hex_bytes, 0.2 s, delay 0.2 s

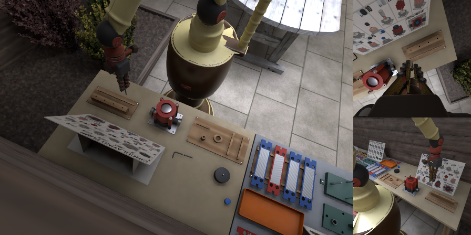R -171 745 491, -2 100 0, -71 -2 70, 9. Base. Camera 1756, 8 91 42, 100 -8 0

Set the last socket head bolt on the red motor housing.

62C61B7907FB807993FFF800800800
